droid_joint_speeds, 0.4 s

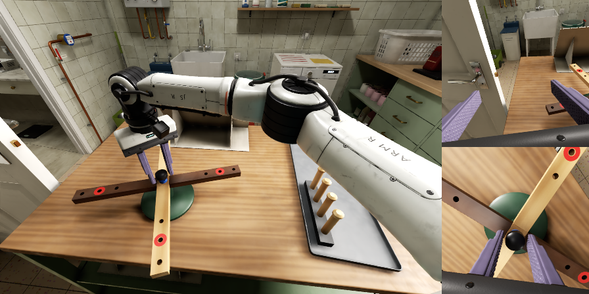R joints 95 -3 -92 56 -85 91 -141, 532 38 120, 1 -1 -100, -33 94 -1, 43. L joints -6 61 51 134 -103 78 14, 450 397 331, 89 -16 -42, -17 -98 0, 128. Torso joints 342. Base. Camera 152 -25 502, 74 -23 -63, -30 -95 0

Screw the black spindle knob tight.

[0.00, -0.01, 0.00, -0.02, 0.00, 0.00, -0.11, 0.66, 0.00, 0.00, 0.00, 0.00, 0.00, 0.00, 0.00, 0.00, 0.000, 0.000, 0.000, 0.000]
